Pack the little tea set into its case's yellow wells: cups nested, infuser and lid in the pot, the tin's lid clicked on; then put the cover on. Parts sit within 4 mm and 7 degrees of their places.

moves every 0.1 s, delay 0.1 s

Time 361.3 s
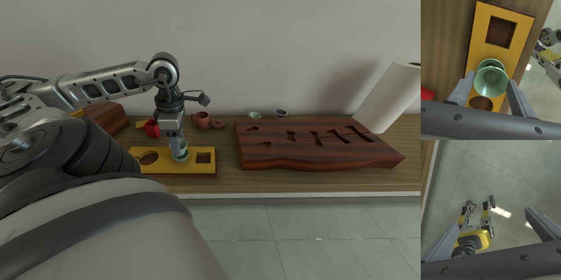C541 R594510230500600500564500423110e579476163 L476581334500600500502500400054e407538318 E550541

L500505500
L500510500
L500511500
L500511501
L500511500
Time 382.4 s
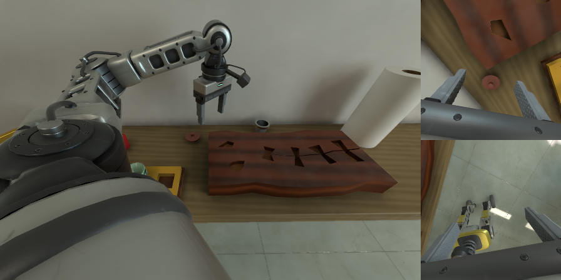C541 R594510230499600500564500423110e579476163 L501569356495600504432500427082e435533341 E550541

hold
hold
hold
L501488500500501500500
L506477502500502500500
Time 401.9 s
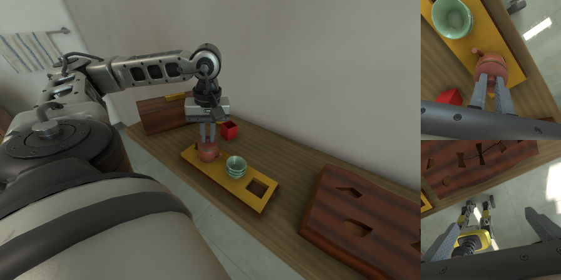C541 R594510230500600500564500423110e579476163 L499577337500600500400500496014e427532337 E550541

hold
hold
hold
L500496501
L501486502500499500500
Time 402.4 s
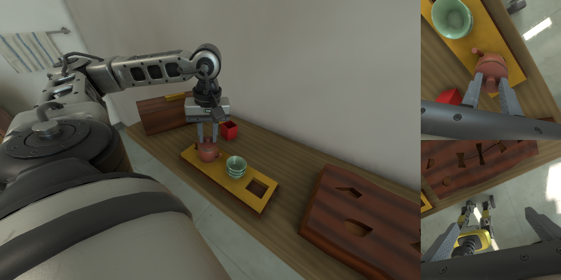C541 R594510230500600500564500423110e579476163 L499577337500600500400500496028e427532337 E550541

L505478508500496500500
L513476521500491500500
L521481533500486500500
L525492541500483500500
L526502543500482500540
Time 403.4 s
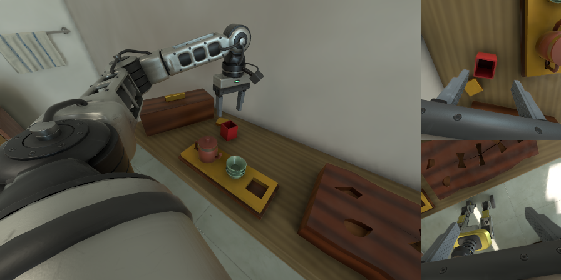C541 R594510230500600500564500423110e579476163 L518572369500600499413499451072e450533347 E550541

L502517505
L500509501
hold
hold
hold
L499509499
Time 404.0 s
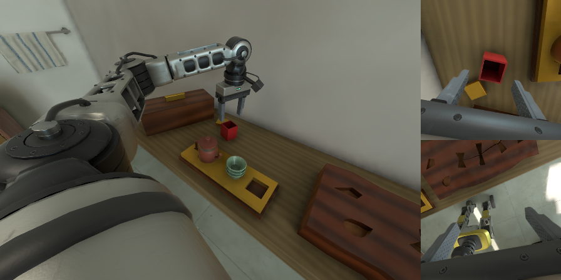C541 R594510230500600500564500423110e579476163 L519578371500600500415500448072e452535347 E550541

L499518498
L499524498
L500525499
L500521499
L500516500
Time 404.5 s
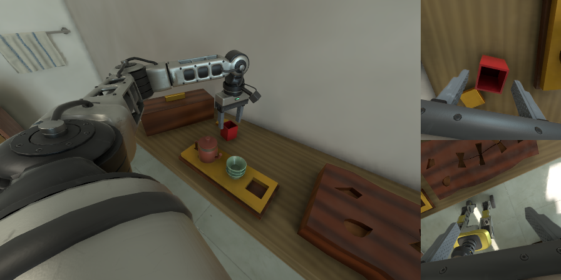C541 R594510230500600500564500423110e579476163 L519588371500600500415500448072e451537347 E550541

L500509500
hold
hold
L500499500500500500463
hold
hold
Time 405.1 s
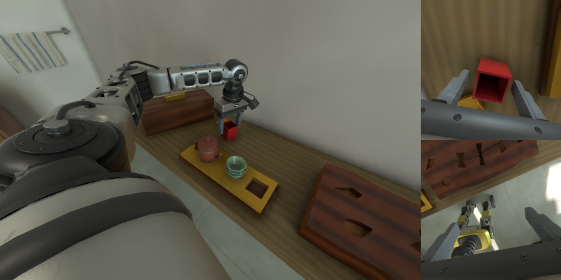C541 R594510230500600500564500423110e579476163 L519592371500600500415500448072e451539347 E550541

L500500500
L500498500
L500488499
L501475495500499500500
L503465485500497500500
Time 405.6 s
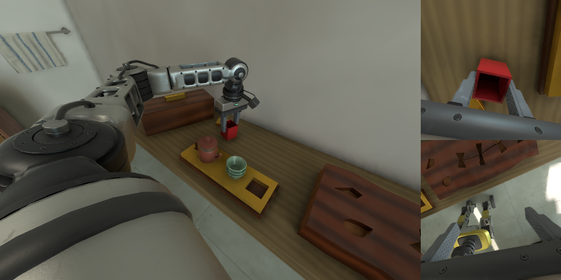C541 R594510230500600500564500423110e579476163 L519590370500600500415500448046e451538346 E550541

L506461473500496500500
L509468461500495500500
L510478452499494500500
L511485448499493500500
L512487447499492500500e514493502
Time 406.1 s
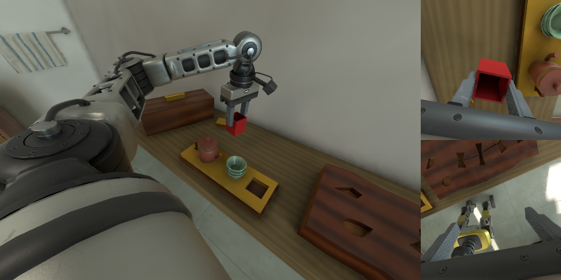C541 R594510230500600500564500423110e579476163 L522574357500600501418501442046e452534347 E550541

L512488447500492500500
L511488447500493500500
L511490448499493500500
L512493449499493500500e529489501
L511505454499493500500e528489499
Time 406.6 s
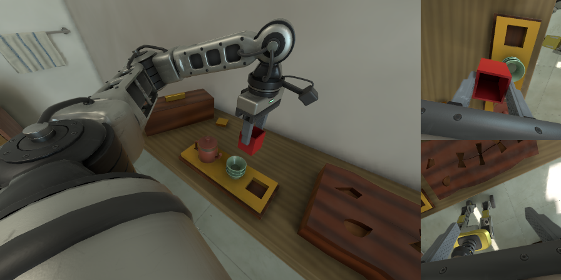C541 R594510230500600500564500423110e579476163 L529566325500600501428501430046e463531348 E550541

L508518462499494500500e522498499
L505529475499496500500
L503534487
L501530495
L500522498
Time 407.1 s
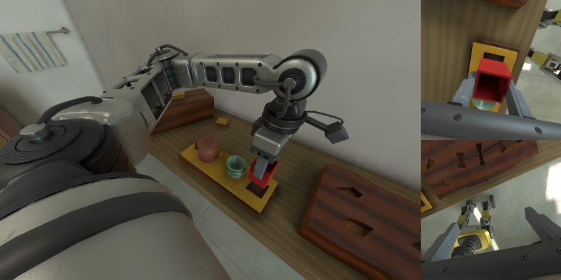C541 R594509230500600500564500423110e579476163 L533576307500600500435500424046e474531348 E550541

L500512500
hold
hold
hold
L500501500
L500503500
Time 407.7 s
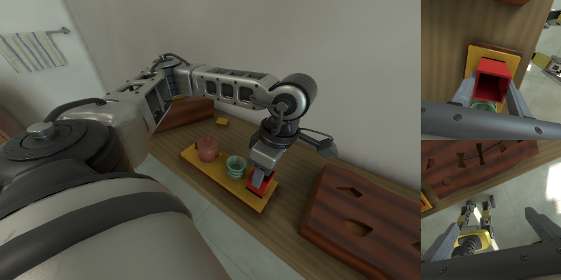C541 R594509230500600500564500423110e579476163 L533583307500600500435500424046e474534348 E550541

L500505500
L500505500
L500505500500499500500
L500505500
L500505500
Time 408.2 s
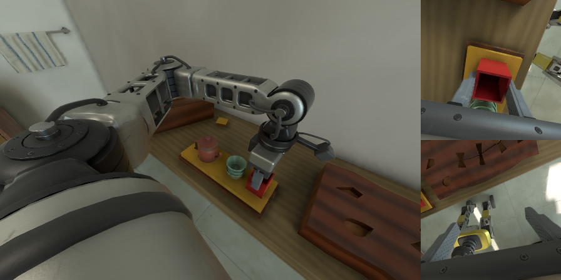C541 R594509230500600500564500423110e579476163 L533585307500600500435500424046e474535348 E550541

L500505500
L500505500
L500505500
hold
L499501500
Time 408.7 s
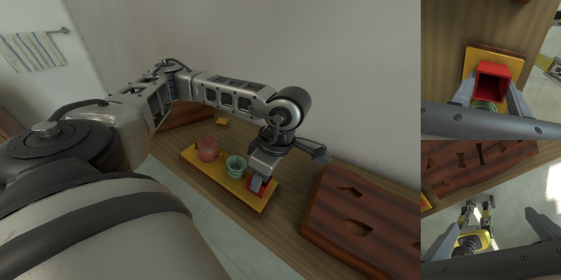C541 R594509230500600500564500423110e579476163 L533588307500600500435500424046e474537348 E550541

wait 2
L500501500500500500510
hold
L500501500
hold
L500498500
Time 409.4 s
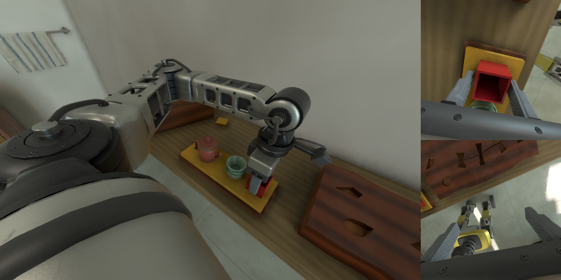C541 R594509230500600500564500423110e579476163 L533588307500600500435500424056e473537348 E550541

L500489501
L499478504
L497469514500499500500
L495465526500497501500
L492474538501495501500
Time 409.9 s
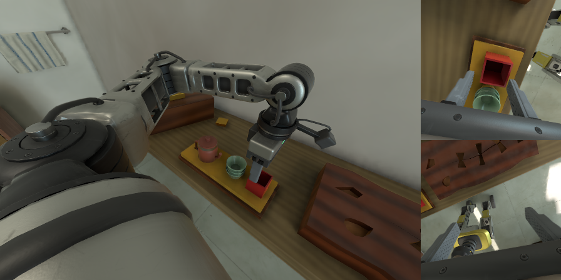C541 R594509230500600500564500423110e579476163 L532578311500600500436500423056e471533348 E550541

L490486546501494501515e471493500
L489495550501494501500e472497499
L489499550501494501500e477500498
L489501550501494501500e480502498
L489500551501494501500e487501498
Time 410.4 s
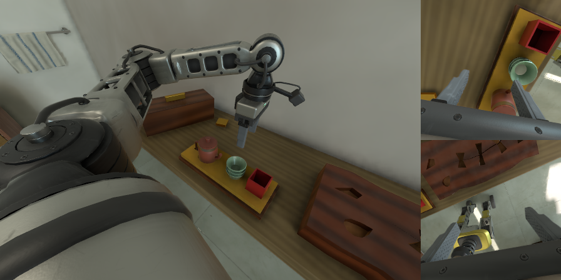C541 R594510230500600500564500423110e579476163 L527573334498600501444500417071e458531348 E550541

L489500551501494501500e490499498
L489501550501494501500
L489500550502494501500
L489500550501495501500
L489501550501495501500
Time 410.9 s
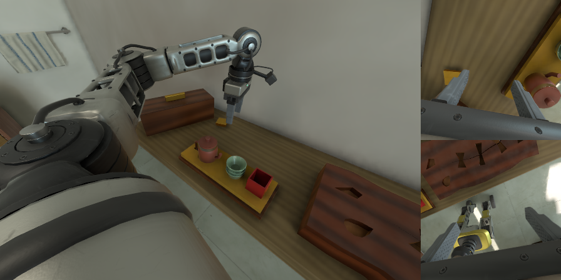C541 R594510230500600500564500423110e579476163 L520572365496600502455500411071e453531347 E550541

L490503549501494502500
L491510545501494502500
L492518539501495501500
L494526529
L497531518501498500500
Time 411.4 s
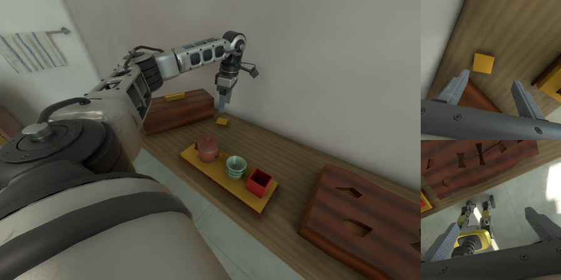C541 R594510230500600500564500423110e579476163 L515577388494600501464499407071e458532348 E550541

L500528509
L501520503
L501510500501500500500
hold
hold
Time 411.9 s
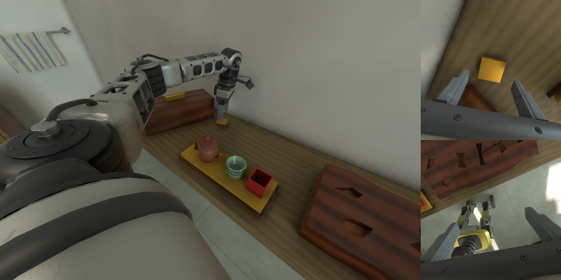C541 R594510230500600500564500423110e579476163 L514589393493600502465500406071e460535348 E550541

L500511500
L500522500
L500524500
L500519500
L500511500
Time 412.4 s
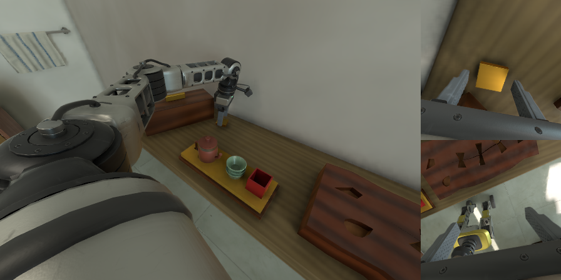C541 R594510230500600500564500423110e579476163 L514596393493600502465500406071e460538348 E550541

hold
hold
L501499500500500500463
hold
hold
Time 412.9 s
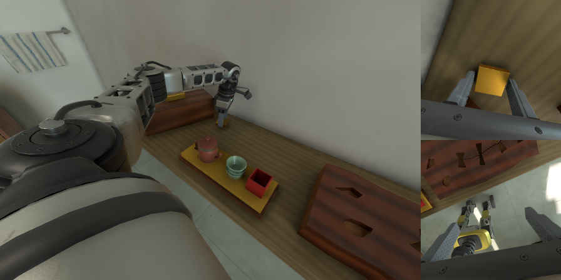C541 R594510230500600500564500423110e579476163 L514599393493600502465500406054e460539348 E550541

hold
L500498499
L500489499
L500478497
L502468488500502500500
L505463478500503500500
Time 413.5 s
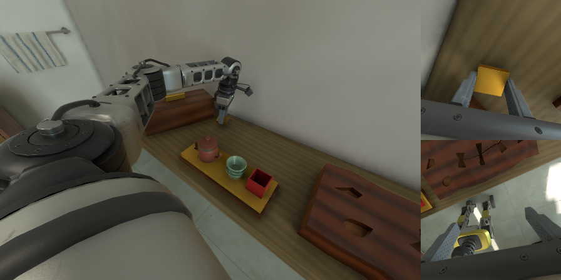C541 R594510230500600500564500423110e579476163 L514594392493600502465500406046e459537348 E550541

L507468468500504500500
L509477459499505500500e490491498
L509485454499505501500e492493499
L510490452499505501500e495497499
L511492451500505500500e499499500
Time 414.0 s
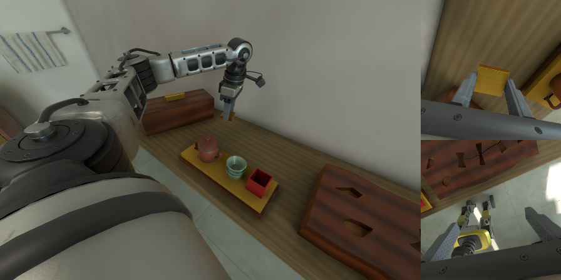C541 R594510230500600500564500423110e579476163 L518579374494600503458500409046e454532347 E550541

L511492451500506500500e502497500
L511492451499506500500
L511492451499505500500
L511492451499505500500
L511492451499506500500
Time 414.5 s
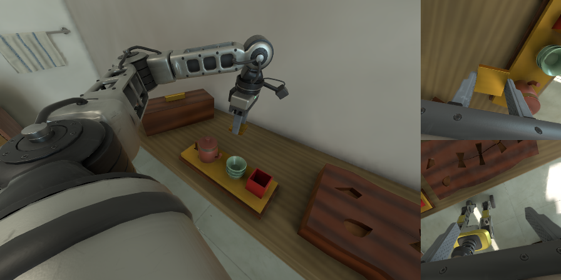C541 R594510230500600500564500423110e579476163 L524574347494600504449501414046e456531348 E550541

L511491451499506500500
L511491452499506500500
L511493453500506500500
L511497454500505500500e531488498
L508508462499504500500e524487497
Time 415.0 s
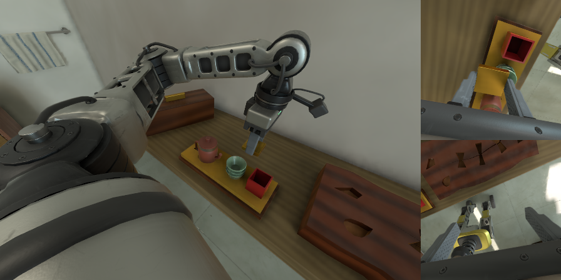C541 R594510230500600500564500423110e579476163 L529570323494600504440500420046e469529348 E550541

L506519472499503500500e518498498
L503522485
L501518495500501500500
L500510499
hold
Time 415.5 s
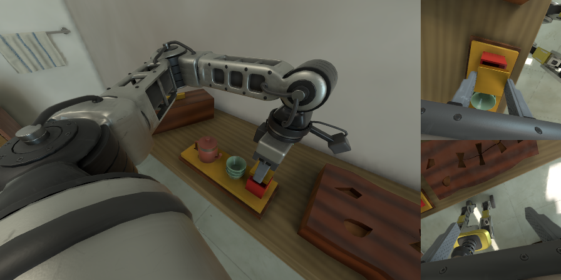C541 R594510230500600500564500423110e579476163 L533578307494600505436500424046e478528347 E550541

hold
hold
L500501501
L501503500
L501505500
L501506500
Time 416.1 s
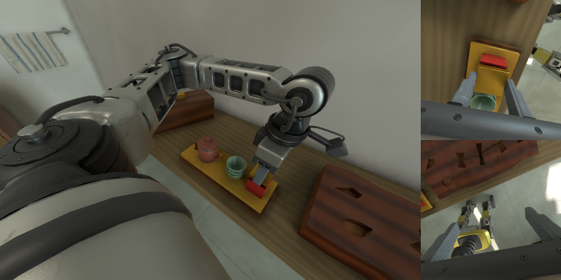C541 R594510230500600500564500423110e579476163 L533579307494600505435500424046e478529348 E550541

L500506500
L500505500
L500504500
hold
hold
L500506500
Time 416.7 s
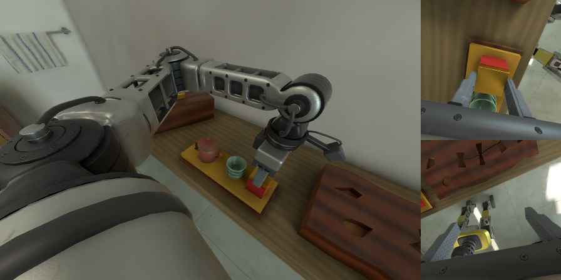C541 R594510230500600500564500423110e579476163 L533582307495600505435500424046e478531348 E550541

L499509500
L500512500
L500514500
L499516500
L499516501
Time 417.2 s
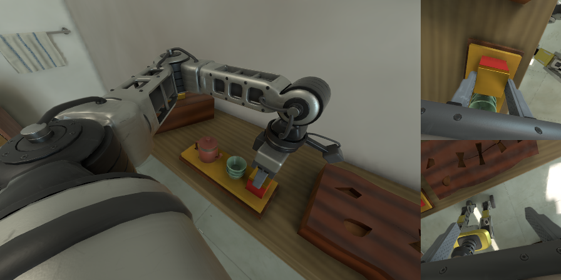C541 R594510230500600500564500423110e579476163 L533583307495600505435501424047e479531348 E550541

L499516501
L499515501
L499509501
L499502501
L499501501
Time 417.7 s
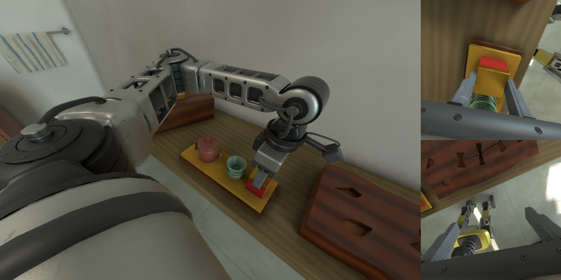C541 R594510230500600500564500423110e579476163 L533583307495600505435500424046e478531348 E550541

hold
hold
hold
L499501500500500501510
hold
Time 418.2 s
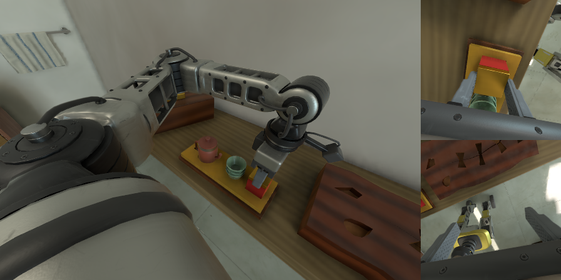C541 R594510230500600500564500423110e579476163 L533582307495600505435500424051e478531348 E550541

L500499500
L500488501
L498476504500499500500
L492466512500496500500
L485462521500492500500
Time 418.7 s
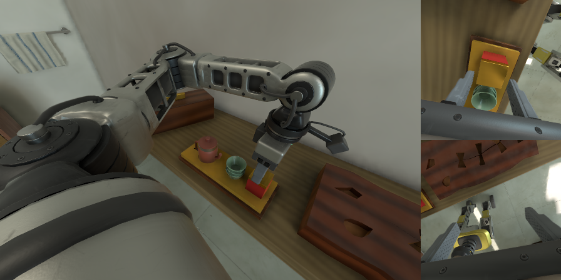C541 R594510230500600500564500423110e579476163 L532576308494600504436500423056e477529348 E550541

L477469530500489499500
L472480537499487499483e454496499
L469488541499486500500e452498496
L469491542500485500500
L469492542500485500500
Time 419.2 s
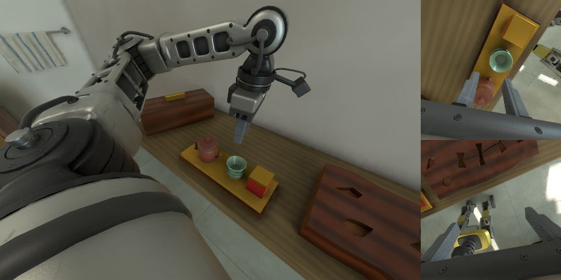C541 R594510230500600500564500423110e579476163 L518562327495600502456500410039e457524347 E550541

L469492542500485500500
L469492543501485499500
L469492543501485499500
L469492542500485500500
L469492542500485500500
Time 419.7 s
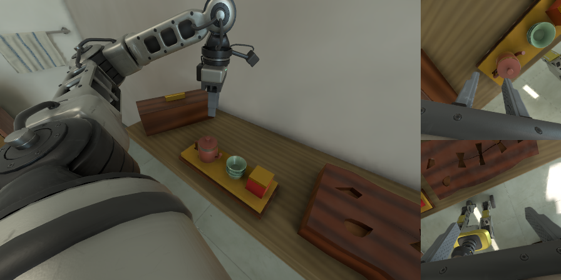C541 R594510230500600500564500423110e579476163 L501558351496600501483500401039e437528342 E550541

L469492543501485499500
L469492543501485499500
Re500500500 L470492542501485500500e493497496
L470491542501485500500e498494498
L470491543501485499500e501492499
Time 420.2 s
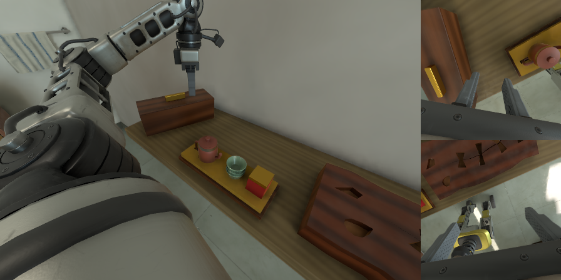C541 R594510230500600500564500423110e579476163 L485554372497600500509500400039e430528338 E550541

L469492543501485499500e504492502
L470493543501485500500e509492504
L472498541501486500500e512491506
L477510534502489500500
L483521525502492500500
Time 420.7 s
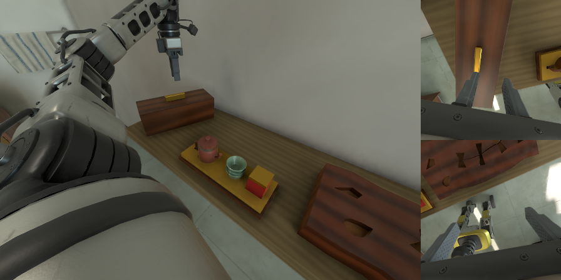C541 R594510230500600500564500423110e579476163 L468550394499600499537499407039e433524340 E550541

L491524515501495500500
L497519506
L500510501
L501503500
hold
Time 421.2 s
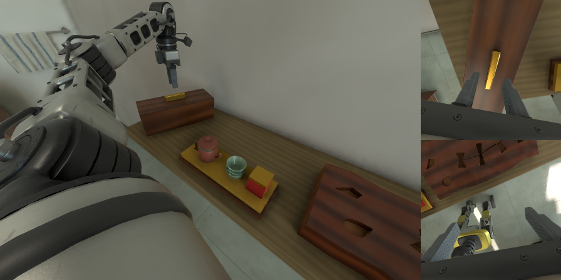C541 R594510230500600500564500423110e579476163 L463560402499600500544500410039e433526340 E550541

hold
L500509499
L499518498
L499524499
L500526499
L500522499
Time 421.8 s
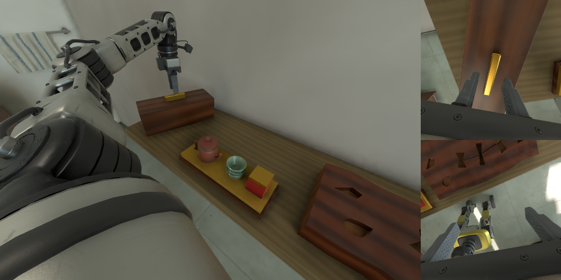C541 R594510230500600500564500423110e579476163 L463567401499600500544501410039e431528339 E550541

L500515500
L500508500
hold
L500500500
L500500500500500500461
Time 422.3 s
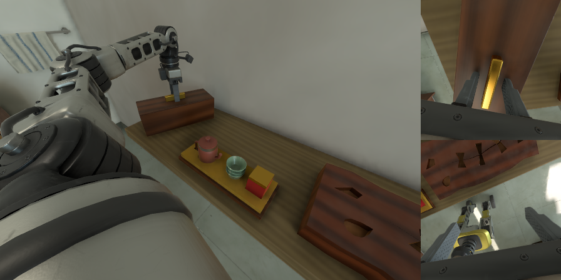C541 R594510230500600500564500423110e579476163 L463574401499600500544501410039e429529338 E550541

hold
hold
hold
hold
hold
L500488500
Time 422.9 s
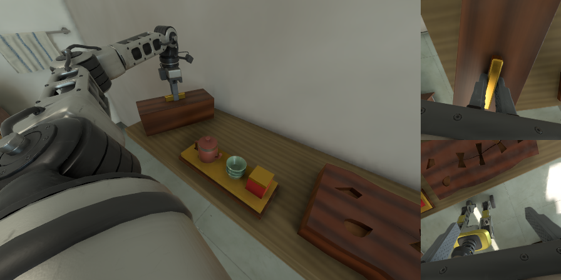C541 R594510230500600500564500423110e579476163 L463574401499600500545500410015e429529338 E550541

L500476500
L502461499
L503451496500502499500
L509450487500506499500
L514457478500509500500e501488498
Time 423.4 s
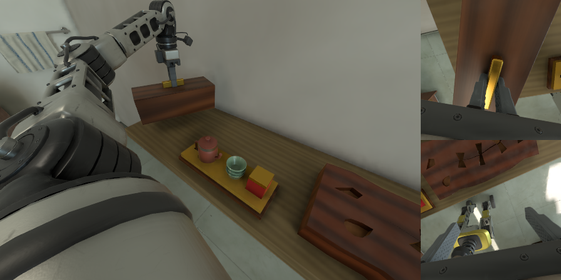C541 R594510230500600500564500423110e579476163 L464557400500600500542500409015e432526339 E550541

L518470472501512500500e494488495
L520481468500514500500e490490492
L522489464500515500500e490493493
L525493462500517500500e491497494
L526496460499518500500e493497495
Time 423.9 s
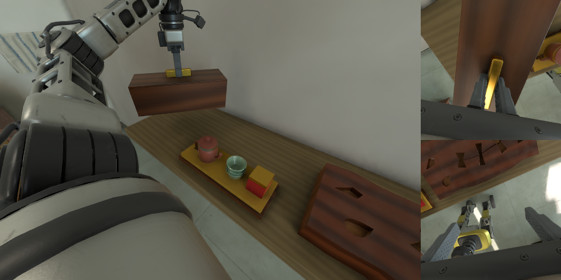C541 R594510230500600500564500423110e579476163 L475545383499600501518501402015e429521337 E550541

L526496459499518500500e498496498
L527495459499518500500
L527495459500518500500
L527496459500518499500
L526495459499518499500
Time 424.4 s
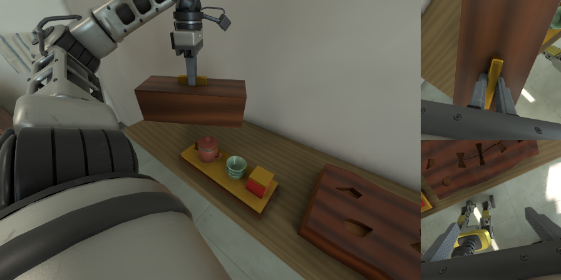C541 R594510230500600500564500423110e579476163 L489543361499600501484501401015e428519336 E550541

L526495459499518500500
L527495459500518500500
L527496459500518500500
L527496459499517500500
L526497461499516500500
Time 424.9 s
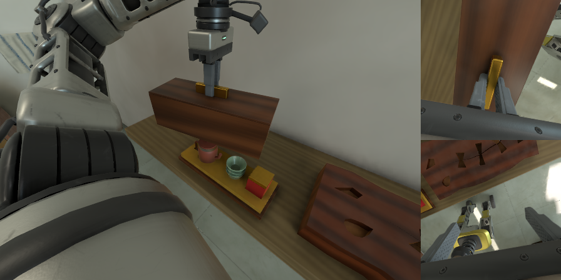C541 R594510230500600500564500423110e579476163 L503541339499600501452500412015e434512338 E550541

L523500464499516499500
L517505473500512499500
L510511485500506500500
L505510495499502500500
hold
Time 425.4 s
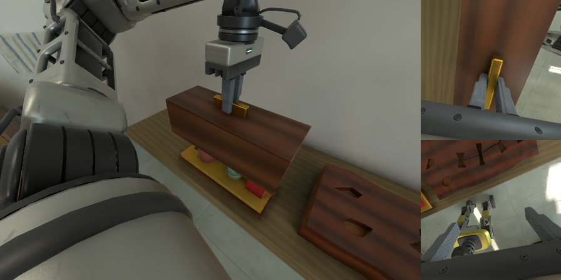C541 R594510230500600500564500423110e579476163 L511543325499600501435500424015e443505339 E550541

hold
L500498499
hold
hold
L500508500
L500518499
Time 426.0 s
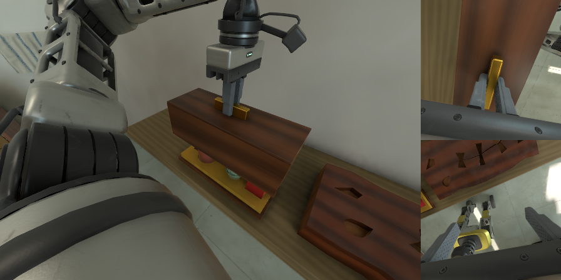C541 R594510230500600500564500423110e579476163 L512545325500600500435500424015e443505339 E550541

L500524499
L500526500
L500526500
L500525500e499505501
L500520500
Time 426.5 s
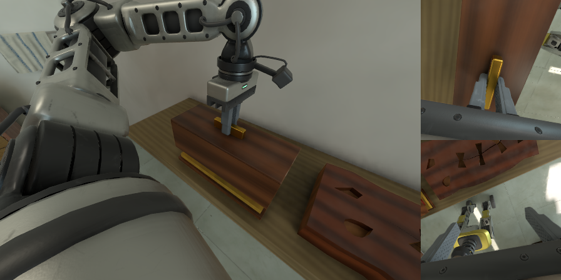C541 R594510230500600500564500423110e579476163 L512558325499600500435500424015e442510341 E550541

L500513500
L500506499
hold
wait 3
L500500500
L500502500
